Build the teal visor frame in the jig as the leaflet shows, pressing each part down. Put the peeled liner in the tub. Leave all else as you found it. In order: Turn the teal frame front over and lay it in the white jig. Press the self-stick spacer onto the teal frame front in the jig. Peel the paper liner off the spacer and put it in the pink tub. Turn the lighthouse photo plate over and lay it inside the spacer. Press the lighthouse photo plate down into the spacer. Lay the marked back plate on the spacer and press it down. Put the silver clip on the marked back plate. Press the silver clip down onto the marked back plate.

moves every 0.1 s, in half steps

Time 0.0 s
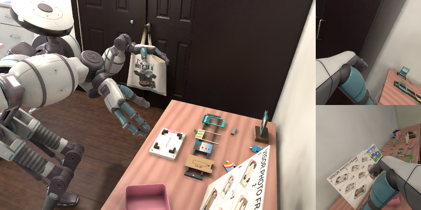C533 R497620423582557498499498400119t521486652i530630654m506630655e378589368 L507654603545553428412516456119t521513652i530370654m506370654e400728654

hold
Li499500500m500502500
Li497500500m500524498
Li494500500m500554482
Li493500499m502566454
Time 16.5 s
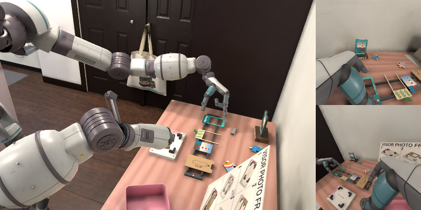C533 R506635409507574566599500490037t522519653i521597654m508554593e375634335 L582676519477576439407500536062t521498654i522386657m508446592e458647574

L513526494i500494497
L504514500503500499500i500494498
Li500497498
Li500502499
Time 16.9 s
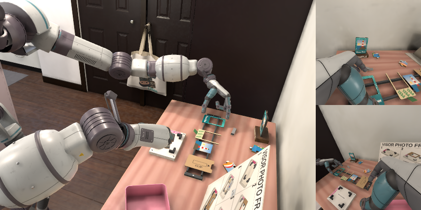C533 R506634409507574566599500490037t522519653i521597654m508554593e375634335 L583678519477576440407500536065t522499653i522381655m508446593e460646572

hold
L501502498t500491501i500507501m500500498
L501506498t500499500i500502500m500500501
L500514496t500502500i500499500m500500501
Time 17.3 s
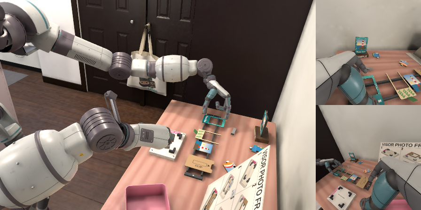C533 R506634409507574566599500490037t522519653i521597654m508554593e375635335 L583679518477577440407500536059t522496654i522387655m508446593e460646571

L498522495m500500501
L496526494
L497522497
L499518497
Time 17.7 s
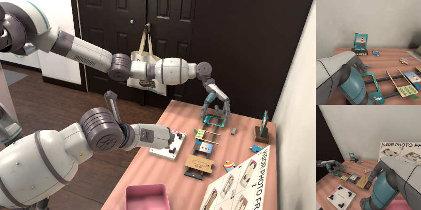C533 R506634409507574566599500490037t522519653i521597654m508554593e375635335 L582684517477577440407500536064t521499654i522385655m508446593e459648570

L500512500
L500508500
Li500501500
Lt500496500i500504500m500500498
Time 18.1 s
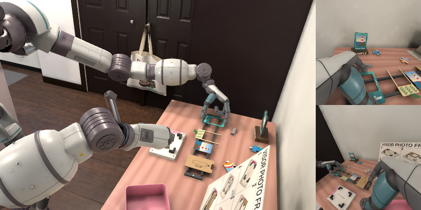C533 R506634409507574566599500490037t522519653i521597654m508554593e375634335 L582685517477577440407500536064t522499654i522385655m508446593e459648570

Lt500494501i500507501m500501496
hold
Lt500495500i500505500m500500496
L500504500t499494500i500507500m500500496
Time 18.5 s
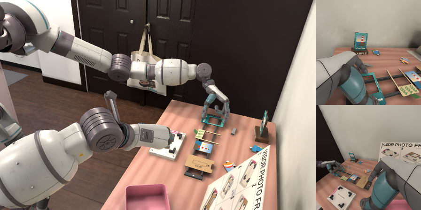C533 R506634409507574566599500490037t522519653i521597654m508554593e375635335 L582685517477577440407500536055t522494654i522391655m508446588e459648570

Lt499494500m500500496
L500506500t499495500m500500496
Lm501500496
Lm501500496
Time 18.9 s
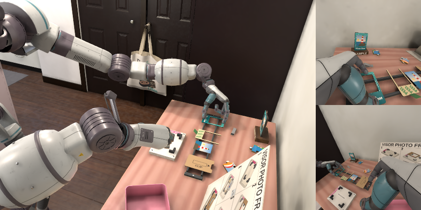C533 R506634409507574566599500490037t522519653i521597654m508554593e375635335 L582685517477577440407500536052t522492654i523393655m509446583e459648570

Lm500500497
Lm500499497
hold
L500504500
L500496500m500499499
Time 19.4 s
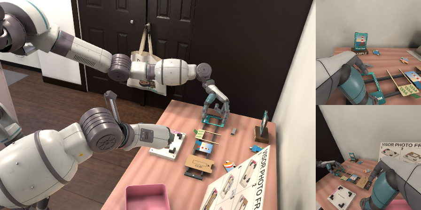C533 R506634409507574566599500490037t522519653i521597654m508554593e375635335 L582685517477577440407500536053t522492654i522393655m509445579e459648570

L498484499499498502500
L495472496498496506500
L491464494496496509500
L487460490493494517500
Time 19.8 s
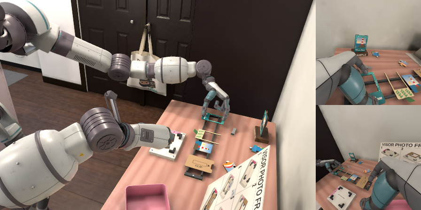C533 R506634409507574566599500490037t522519653i521597654m508554593e375635335 L581679516475574438406496534053t522492654i522393655m509444578e458648571

L482460486493492523500
L477468482491490529500
L473474481489488532500
L471480480489486534500
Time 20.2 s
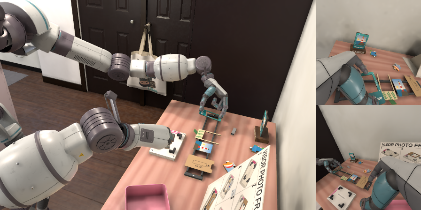C533 R506635409507574566599500490037t522519653i521597654m508554593e375635335 L575672512466563431406478527053t522492654i522393655m509444578e458648572

L471480480489486534500
L469480479489486534500
L468482479488486536500
L468482479488486536500
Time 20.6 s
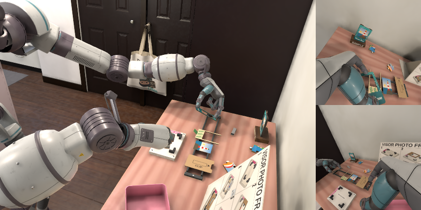C533 R506634409507574566599500490037t522519653i521597654m508554593e375635335 L569668508460547422412457520053t522492654i522393655m509444578e456651573

L469484479489486534500
L469480479489486534500e489514506
L468482479486488535500e487514506
R500500504503500499500 L468482479486488535500
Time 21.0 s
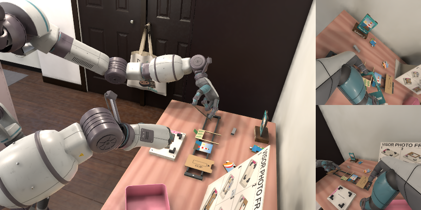C533 R506634409507574567599500490037t522519653i521597654m508554593e375635335 L562663503458529414423438516053t522492654i522393655m509444578e453655574

R501500509507502498500 L468482479489486534500
R503500519514506497500 L466484478489486534500
R505498526519508495500 L466482478489486534500
R505500536524508492500 L467482480488488536500
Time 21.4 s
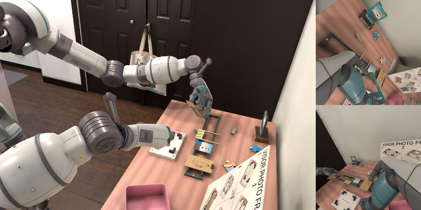C533 R507634414512567574599499486037t522519653i521597654m508554593e374638336 L555658498463512408439422515053t522492654i522393655m509444578e449660575

R507502542527510491500 L467482480488488536500
R508502546532512491500 L466484478489486534500
R507500548534514490500 L466482478489486534500
R508502550534514490500 L464480477487488533500
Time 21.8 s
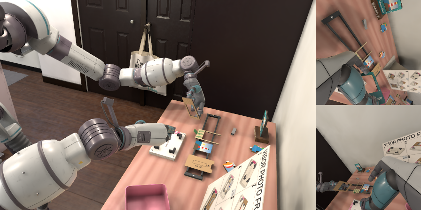C533 R509633424522548585597496477037t522519653i521597654m508554593e371647340 L548654493471495404459411517053t522492654i522393655m509444578e445665574

R508502550534514490500 L464480477486488535500
R507502552534512490500 L464482477488486536500
R507502552534512490500 L466480478489486534500
R509500553534514490500 L464480477487486533500
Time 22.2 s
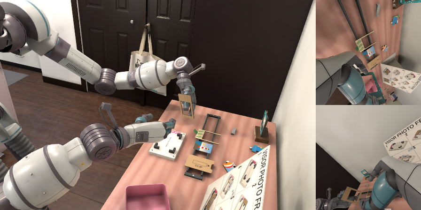C533 R511632435532524591594496467037t522519653i521597654m508554593e370661349 L541649488484481403480405522053t522492654i522393655m509444578e439671573

R509502553534514490500 L464480477487488533500
R508502555534512490500 L464482477488488536500
R508500555534512490500 L464480477488488536500
R510500556534514490500 L464480477489486534500
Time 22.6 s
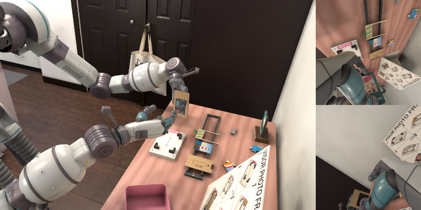C533 R513631445541500591591499459037t522519653i521597654m508554593e369679368 L535645483500470405502405530053t522492654i522393655m509444578e433678572

R510502556533514492500 L462480476487486533500
R513504559529512492500 L463478479487488533500
R518506559524510492500 L465480480488488532500
R519506555517508494500 L471482480492490527500
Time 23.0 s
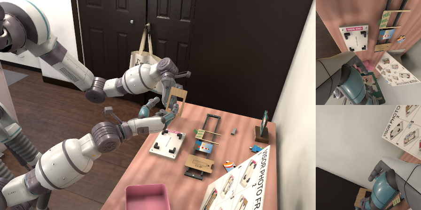C533 R516631457548480586588503452037t522519653i521597654m508554593e369695396 L528640479517464408521410539053t522492654i522393655m509444578e426683569

R518508546512504496500 L477488482494492521500
R517506534 L483490489494494515500
R514506525503502499500 L490494492496496511500
R507504514 L495496496
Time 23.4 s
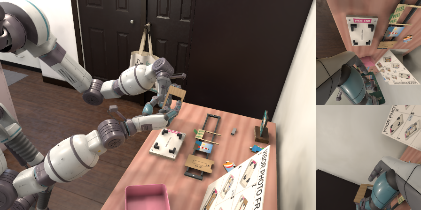C533 R519632464549476584587504451037t522519653i521597654m508554593e371699408 L525638477525463410528414543053t522492654i522393655m509444578e423686568

hold
hold
hold
R506502502501498503500
R510506508
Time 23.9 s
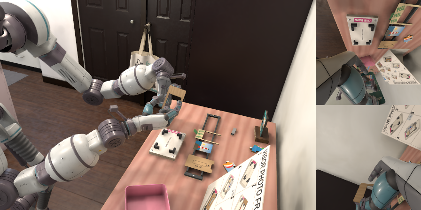C533 R520633464549476584587504451037t522519653i521597654m508554593e371699410 L525638477525463410528414543053t522492654i522393655m509444578e423686568

R516508513501498503500e514496497
R518510516503498503500
R514508514
R508508512
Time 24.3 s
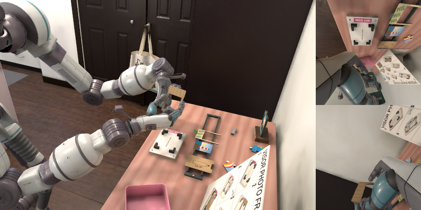C533 R523634467548475584588507452037t522519653i521597654m508554593e374698410 L525638477525463410528414543053t522492654i522393655m509444578e423686568

R505506509
R502504505
hold
R501502503t499500500
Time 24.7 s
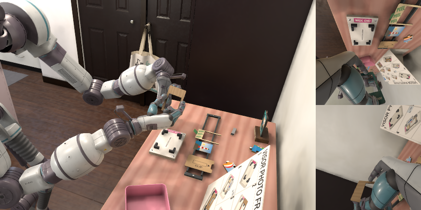C533 R523635468548475584587507452037t522519653i521597654m508554593e374699411 L525638477525463410528414543053t522492654i522393655m509444578e423686568

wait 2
Rt499502500
Rt499506500
Rt499509500
Rt499511500
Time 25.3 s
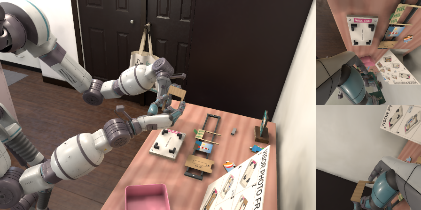C533 R523635468548475584587507452032t522524653i521598654m508554593e374699411 L525638477525463410528414543053t522492654i522393655m509444578e423686568

Rt499500500i500497500m500500499
Rt500502499i501492500m500500497
Rt500503499i501491500m500499496
Rt500505499i501492499m500500496
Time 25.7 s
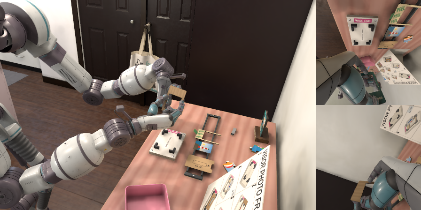C533 R523635468548475584587507452029t523524653i522592655m508554590e374699411 L525638477525463410528414543053t523492654i522393655m509444578e423686568

Rt499506499i500494499m500500496 L499500497
Rt499507499i500494499m500500496
Rm500500496
Rt500508499m500500496
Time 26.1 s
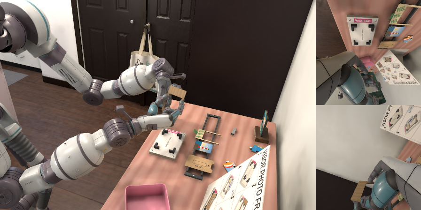C533 R523635468548475584587507452029t522524653i522592654m508554584e374699411 L525638477525463410528414543053t523492654i522393655m509444578e423686568

hold
Rm500500496
Lt499499500i500501500m500500503
Lt498504500i499496500m500500507
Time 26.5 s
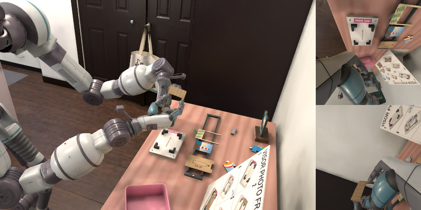C533 R523635468548475584587507452029t522524653i522592654m508554580e374699411 L525638477525463410528414543053t523492654i522393655m509445580e423686568

Rm500502498 Lt498507499i499493499m499501513
Lt498508499i499492499m500502510
Lt498507499i499493499m500500507
Lt498505499i499495499
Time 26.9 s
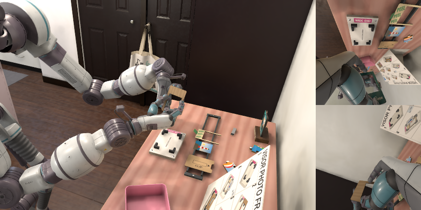C533 R523635468548475584587507452030t523524653i522592654m508556578e374699411 L525638477525463410528414543064t522499653i521384654m509446592e423686568

hold
Lt499502500i500499500
Li500501501
hold
L501502503t500499500i500503501
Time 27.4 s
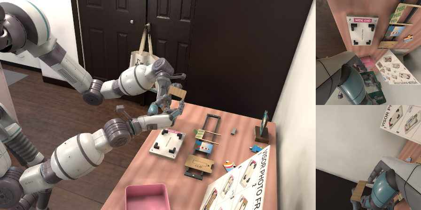C533 R523635468548475584587507452030t523524653i522592654m508556578e375699412 L525638477525463410528414543068t521502653i521382655m509445593e423686568

L502504507t500496501i500504501
L502508518t501492501i501508501m500500497
L502514529m500501496
R500504500496498500500 L504520540503500497500t500494500i500505500m500501496
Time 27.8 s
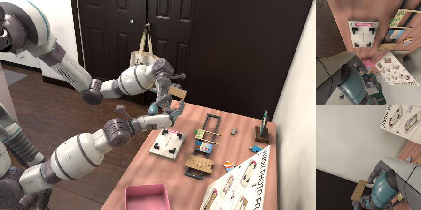C533 R523635468548476584588507452030t522524653i522593654m508556578e375699412 L525640481524463410528414543057t522495654i522390656m509446590e422686570

R500510500492498503500 L503524546509500495500t500504499i500496499m500500503
R499516497487498506500 L503522553514498493500m500500504
R496522499482498508500 L500524554519498490500
R496530499472496511500 L498522555527498485500t500502500
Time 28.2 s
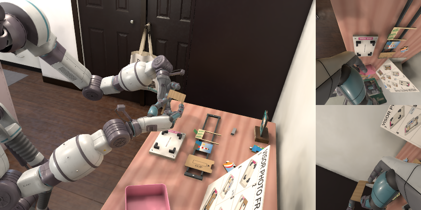C533 R523640468547487587588506453030t522524653i522593654m508556578e375697407 L525646492523472407522408533063t521499653i522385655m509446593e420685578

R496536499467494513500 L496520554531498482500
R497540497464494514500 L497518552533498483500
R496544499464494514500 L495518550534498483500
R496542499464494514500 L495518552535498482500
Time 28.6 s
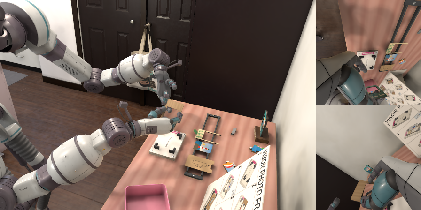C533 R522650468544514589589502455030t522524653i522593654m508556578e377693397 L524650502523492403510401510063t521499653i522385655m509446593e419680591

R496544499464492516500 L495518552535498482500
R496544499462492515500e527464448 L495518552535498482500
R498544499462494515500e529462453 L495516550533498481500
R497544501462494515500e531466465 L495518550533498481500
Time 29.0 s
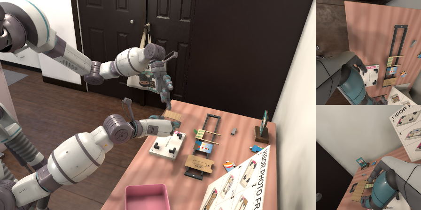C533 R521660468537541583591501459030t522524653i522593654m508556578e381687387 L523655513525513404496401485063t521499653i522385655m509446593e417673603

R497544501464494516500e533468472 L495518550535498482500
R497546503466494517500 L494518549535498482500
R499546502466494515500 L492518548535498482500
R499542502472494511500 L492518546533498483500
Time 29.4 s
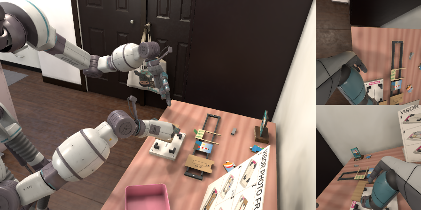C533 R521671468529563572593500463030t522524653i522593654m508556578e388681383 L522660523529533410483409461063t521499653i522385655m509446593e413667613

R499536502477496508500 L493516545531498482500
R497530501484498507500 L494516536527498485500
R499522502492498503500 L496512531522498487500
R500514500 L498508521516498491500
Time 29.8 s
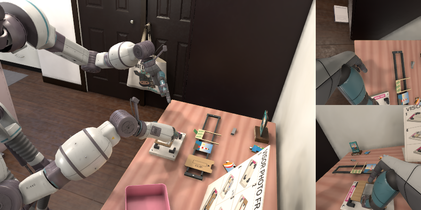C533 R520677468525570566593500464030t522524653i522593654m508556578e390679382 L521663531534546418475420445063t521499653i522385655m509446593e410663620

R500504500 L499506514510498495500
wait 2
L500500500
hold
R502500501497500501500
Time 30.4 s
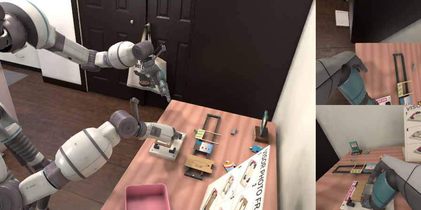C533 R520677468525570566593500464030t522524653i522593654m508556578e390679382 L521664533535548420475422443063t521499653i522385655m509446593e409662621

R504508506
R508516512496500500500
R512528520496498500500
R515532521494498500500
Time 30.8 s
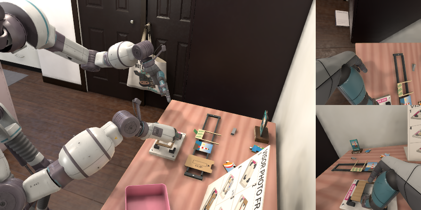C533 R522681471524573564594500465030t522524653i522593654m508556578e391680385 L521664533535548420475422443063t521499653i522385655m509446593e409662621

R511534515
R506526507497500501500
R502518501
R500510500
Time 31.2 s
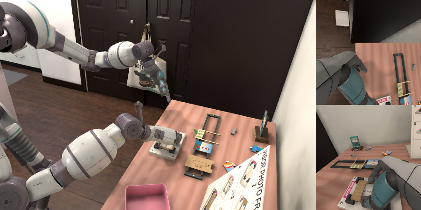C533 R523686472524574563594500465030t522524653i522593654m508556578e392681387 L521664532535548420475422443063t521499653i522385655m509446593e409662621

R500508500
Re500498496
hold
hold
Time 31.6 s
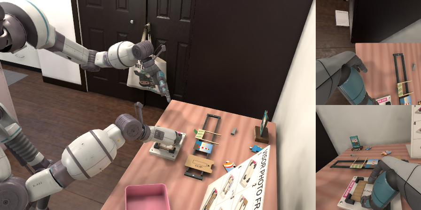C533 R523686472524574563594500465030t523524653i522592654m508556578e392681387 L521664533535548420475422443063t521499653i522385655m509446593e409662621

R500506500
R500508500
R500510500
R502514501
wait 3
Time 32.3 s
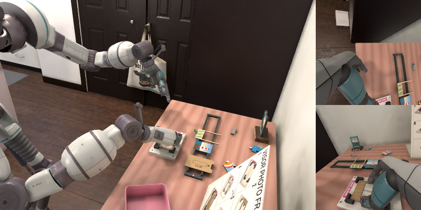C533 R523686472524574563594499466030t523524653i522592654m508556578e392681387 L521664532535548420475422443063t521499653i522385655m509446593e409662621

R501510503t499506499i500494499m500500501 L507502492503500497500t500496500i500504500
R501508503t499502500i500499500m500499506 L515504484509500495500t500493500i500507500
R499498502t498496500i499503500m500498512 L526506472514500493500t500490500i500510500
R501488498t498494500i499505500m500500510 L535506460519498490500t500489500i500511500
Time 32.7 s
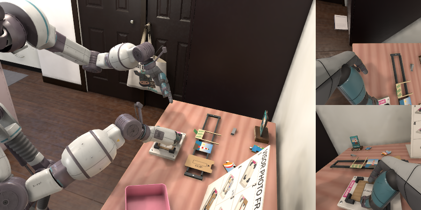C533 R523686472524574563594500465031t522523653i522594654m508554587e392681387 L524665529537552423472427437051t522491653i522394655m509446593e412663619

R497470490m500500507 L545508447525498486500t500489500i500510500
R494454476500498500500m500500504 L552508434530498484500t500496500i500505500
R490444460500494500500t500499500e502470456 L556510428533496481500t500497500i500503500
R487440445500492500500e499462442 L558510424534496479500t500497500
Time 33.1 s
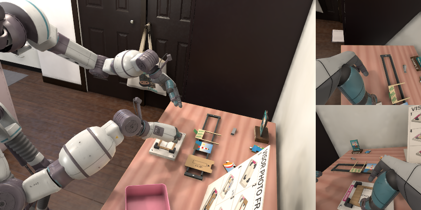C533 R522676466522574563595499467037t521518653i521597654m508554593e393677382 L536667516545562436466446423040t522484653i522402655m509446593e426664606

R480436430500492500500e491458430 L561512423536496480500t500498500i500504500m500500499
R477436418499490502500 L561514423536496480500t499500500i500501500m500499500
R475432411499490502500 L561514423536496480500t500499500i500501500e562494413
R476434407502488501500 L558516424536498480500i500499500e555490414
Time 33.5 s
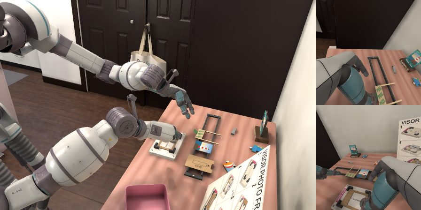C533 R517663450518575564596499473037t522518653i521597654m508554593e390668367 L549670501555570454462472412037t521482653i522404655m509445593e440663588

R476434409502488501500 L556518430533498481500e548490416
R476436407499488502500 L552524434529498481500e540492421
R476434409499490502500 L543526446523496485500m500501500
R476434409500490500500 L531526459520498488500
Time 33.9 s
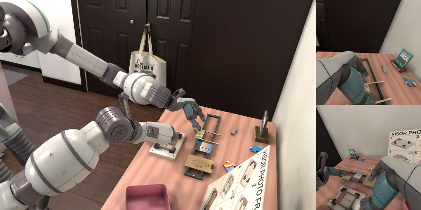C533 R512649430513575565598500481037t522518653i521597654m508554593e385657353 L560675489563571469461494408037t521481653i522403655m509446593e449661572

R477436411502488501500 L521524474514498493500
R477438416502490501500 L511522487507500494500
R481448428499492502500 L506514496
R483460444499492502500 L500506500500500500500
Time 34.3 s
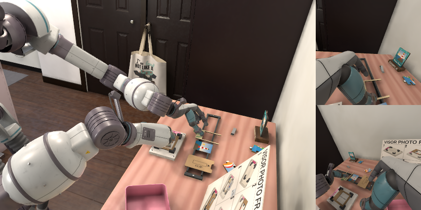C533 R507638414508575566599500487037t522518653i521597654m508554593e380648344 L562679487566570473461500408037t521481653i522403655m509446593e450662567

R490470460
R494480472500496500500 L500500500
hold
R499498497
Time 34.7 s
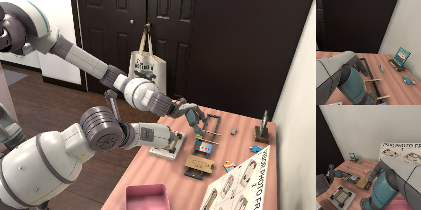C533 R506634409507575566599500490037t522518653i521597654m508554593e378645342 L562679487565571473461500408037t521481653i522403655m509446593e450662567

hold
R500500500
hold
L503508499
L507516498
L510524497
